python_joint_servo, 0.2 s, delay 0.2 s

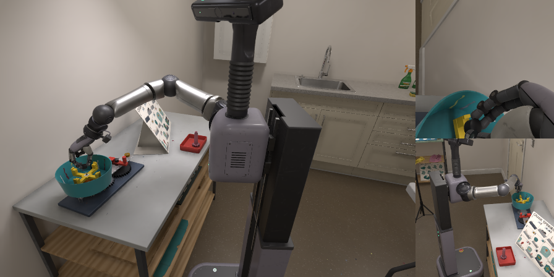R joints 108 39 67 94 -97 -46 35, 582 -59 198, 0 0 -100, 90 43 0, 11, tips 13 27 104, 20 50 105, 5 50 105, -9 35 47. Torso joints 792. Base. Camera 136 623 688, 0 -88 -47, -100 -1 3
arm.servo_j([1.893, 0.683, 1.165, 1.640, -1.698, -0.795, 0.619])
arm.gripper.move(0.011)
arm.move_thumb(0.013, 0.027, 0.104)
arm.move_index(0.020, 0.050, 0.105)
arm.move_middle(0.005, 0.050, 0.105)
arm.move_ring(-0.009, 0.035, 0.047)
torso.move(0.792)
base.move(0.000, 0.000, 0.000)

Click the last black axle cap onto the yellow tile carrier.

arm.servo_j([1.790, 0.718, 1.165, 1.496, -1.640, -0.715, 0.417])
arm.gripper.move(0.000)
arm.move_thumb(0.014, 0.040, 0.100)
arm.move_index(0.019, 0.044, 0.103)
arm.move_middle(0.004, 0.043, 0.102)
arm.move_ring(-0.009, 0.036, 0.047)
torso.move(0.791)
